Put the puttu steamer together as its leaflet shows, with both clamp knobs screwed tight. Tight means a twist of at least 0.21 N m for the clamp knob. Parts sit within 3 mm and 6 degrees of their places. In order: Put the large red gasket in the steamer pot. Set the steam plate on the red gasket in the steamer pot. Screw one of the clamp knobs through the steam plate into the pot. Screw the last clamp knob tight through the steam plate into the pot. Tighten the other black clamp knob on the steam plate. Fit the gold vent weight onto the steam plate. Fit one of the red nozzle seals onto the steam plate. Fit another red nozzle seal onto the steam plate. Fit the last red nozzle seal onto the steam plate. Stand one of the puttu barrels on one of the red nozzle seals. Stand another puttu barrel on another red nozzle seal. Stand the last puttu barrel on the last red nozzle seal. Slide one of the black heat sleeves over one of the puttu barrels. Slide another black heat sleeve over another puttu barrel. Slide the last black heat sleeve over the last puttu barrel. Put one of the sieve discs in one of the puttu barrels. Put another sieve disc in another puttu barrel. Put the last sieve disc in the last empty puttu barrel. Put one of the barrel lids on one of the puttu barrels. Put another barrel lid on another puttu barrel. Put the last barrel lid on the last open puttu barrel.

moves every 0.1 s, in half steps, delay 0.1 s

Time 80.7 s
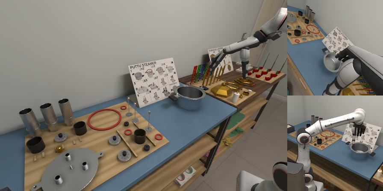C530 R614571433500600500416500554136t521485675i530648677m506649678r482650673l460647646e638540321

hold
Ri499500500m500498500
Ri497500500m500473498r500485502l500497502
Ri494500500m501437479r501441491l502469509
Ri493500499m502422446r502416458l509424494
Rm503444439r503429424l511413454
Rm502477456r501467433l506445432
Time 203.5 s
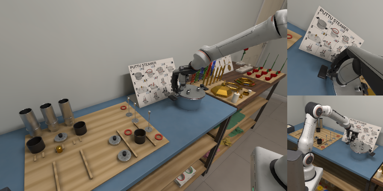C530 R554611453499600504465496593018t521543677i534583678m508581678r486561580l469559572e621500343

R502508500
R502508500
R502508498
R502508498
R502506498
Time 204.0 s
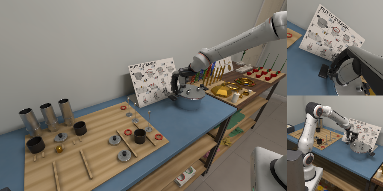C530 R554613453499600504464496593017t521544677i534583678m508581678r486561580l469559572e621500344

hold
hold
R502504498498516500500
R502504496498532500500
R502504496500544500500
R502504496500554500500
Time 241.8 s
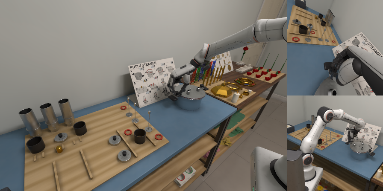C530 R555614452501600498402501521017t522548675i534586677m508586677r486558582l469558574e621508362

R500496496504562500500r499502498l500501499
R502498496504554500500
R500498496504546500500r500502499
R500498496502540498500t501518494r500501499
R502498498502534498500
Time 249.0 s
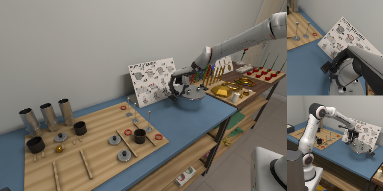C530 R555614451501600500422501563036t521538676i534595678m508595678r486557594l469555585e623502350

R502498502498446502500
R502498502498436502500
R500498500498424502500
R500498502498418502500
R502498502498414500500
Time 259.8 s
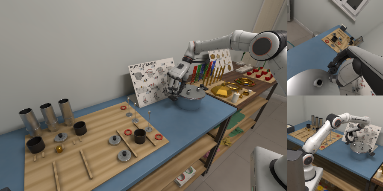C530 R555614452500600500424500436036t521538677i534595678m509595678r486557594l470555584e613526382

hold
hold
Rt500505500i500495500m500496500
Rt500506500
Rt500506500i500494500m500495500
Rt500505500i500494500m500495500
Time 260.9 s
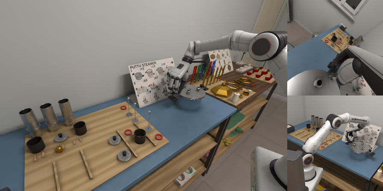C530 R555614452501600500422500438022t521545677i534587678m509589677r486557594l470555584e613527382

R502496496502576502500t501509498i499496499m500499499r500500497l501501498
R502496496504588502500t502513497i499494498m500497498r500500496l501501496
R502496496504594502500r500500496
R502496496504592502500i499494498m500496499r500500496l501501496
R502496496504582502500t502510497m500497499r500500496l501501497
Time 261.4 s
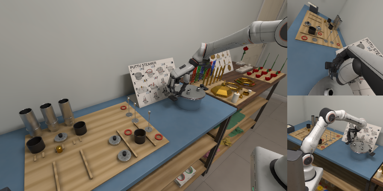C530 R555614451501600498400501504018t520547676i534585678m509587677r486557590l470556581e620510366

R502496496504574500500t503509498i499495499r500501496l501501497
R500498496504562500500t503507498m500498499r500501496l500501497
R500498496504552500500r500501496l500501497
R500498496502544500500t502506498i499496498r500501496l500501497
R502498496502538498500t502505499i499496499l500501497
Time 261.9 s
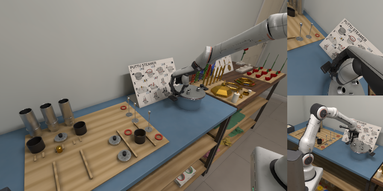C530 R555614451500600498424501565018t521547676i534586678m509587677r486558584l470558576e622502351

R502498498502536498500m500498499r499502498
R500496498502532498500t502507498i499494498m500497499
R500498496502530498500t502509498i499493498m500496499r499502498
R500498496502528498500t502508498i499494498m500497499
R502498498502528498500
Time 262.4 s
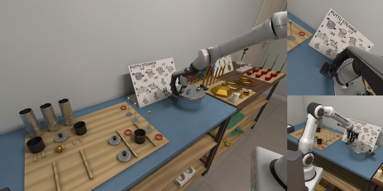C530 R555614451500600499449501586018t521547676i534586678m509587677r485560581l469559573e622500346

R502498498500532500500t502507498
R502498498500536500500t502506499
R500498498500538498500r500501499
R500498498500548498500
R500498498502558498500i499495499
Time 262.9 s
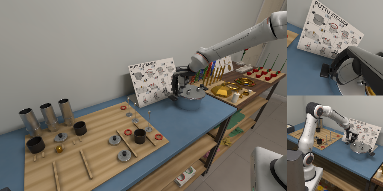C530 R555614451499600499478501598018t521547676i534586678m509587677r485561580l469559573e619500345

R500498498502568496500t502505499i499496499m500498499
R500498500500580496500t502504499m500499500r500499501l501500501
R500498500500590498500t502502499i499496499r500499503l501499502
R500498500500592498500t501502499i499497499r500498504l501499504
R500498500498592496500m500500499r500499504l501499504
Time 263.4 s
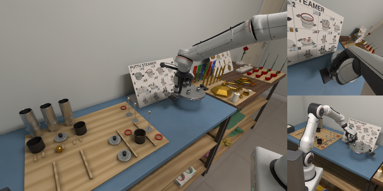C530 R555614451498600500545501589019t522547677i534586678m509587678r486560581l469559573e609505350

R500498500498592496500t501504499r500499503l501499503
R500498500498590498500t501507499i499496499m500499500r500500501l500500501
R500498500498586498500t501509498i499494498m500497499r500501498l500501498
R500498502498584498500t501511497i499493498m500496499r500501496l500501497
R502498502498576500500t501508498i499494499l500501497
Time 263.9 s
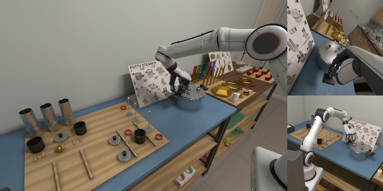C530 R554614451500600501597500524019t522547677i534586678m509587677r486559585l469558577e593522365

R502498500498562500500t502506498i499495498m500498499r500501497l500501497
R502498500498538500500t502505499i499496499
Rt502504499i499497499m500499500l501500500
R500498498i499496499r500499501l501499502
Rt502505499
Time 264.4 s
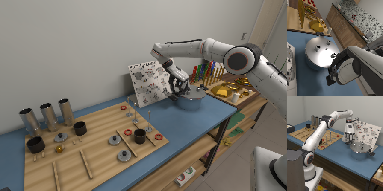C530 R554614452500600500598500478019t521547676i534586678m509588677r486561580l469559573e588537376

Rt502504499i499496499r500499502
Rl501500501
Rt501502499i499498499
R502498498t500501500i500499500m500499500r500500499l500500499
Rt500499500i500501500m500501500l500500499
Rt500498500i500502500m500502500
Rt500498500i500502500m500503500
Rt500497500i500503500m500503500
Rt500493500i500508500m500507500r500499503l500499502
Ri499507499m500504500
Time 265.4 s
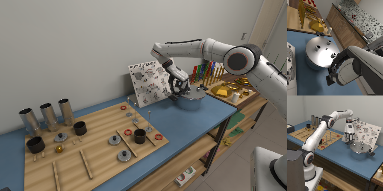C530 R554614452500600500598500478025t521544676i534589679m509591678r486559582l469558574e588538376

Ri499504499r500498509l501498507
Rl501499506
R502498496500488500500r500499506
R504498492500462500500r500500503l500500502
R504498490502436502500r500500503l500500503
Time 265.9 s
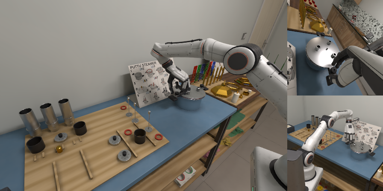C530 R554614452500600500598500482036t521538676i533595678m509595678r486557591l469556581e588536375

R504496494502422502500
R502496496502414500500l501500502
R502496496502410500500
R502496496502408500500
R502496498502410500500
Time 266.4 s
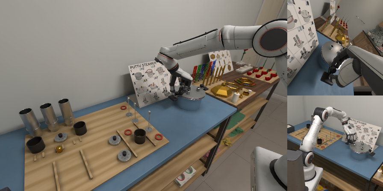C530 R555614451500600499585500553036t521538676i533595678m509595678r486557594l470556585e598515359

R502496498502408502500
R504498498500408502500
R504498498502410502500
R504496498502420504500
R504496498502438504500m500502500
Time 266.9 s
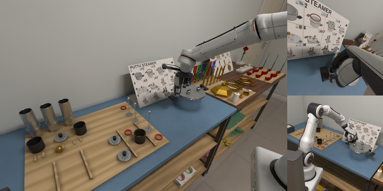C530 R555614451501600499515501599036t521538676i533595678m509594677r486557594l470556585e614503347

R504496500502450504500m500502500
R502496500500456502500
R504498502500460502500
R504498502500466502500m500499500
R504496502500468502500
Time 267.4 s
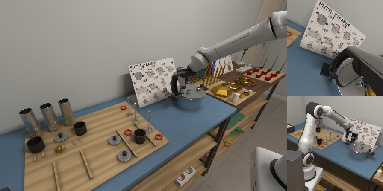C530 R555614450501600499466501594036t521538676i533595678m509596677r486557594l470556585e620500345

R502496502500470502500m500500501
R502496502500470502500
R502498500500468502500
R502498500500468502500
R502498500500466502500
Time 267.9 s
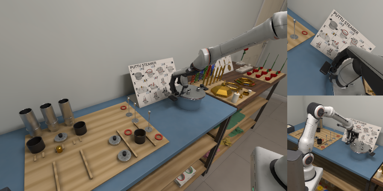C530 R555614451501600500440501580036t521538676i533595678m509596678r486557594l470556585e622501347

R502498500498462502500
R500498502498460502500t501501500m500498499
R500496502500472504500t501504500i500497500m500494499
R500496500500488504500m500495500
Rt500504500i500497500m500496500
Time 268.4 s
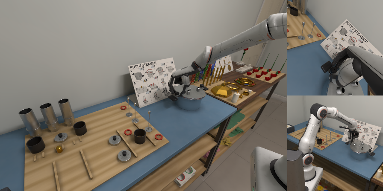C530 R555614451501600500418501557034t521539676i533595678m509593677r486557594l470556585e623502352

Rt500504500i500497500m500496500
Ri500497500m500495500
Rt500503500i500497500m499500500
Rt500503500i500497500m500501500
Rt500504500i500497500
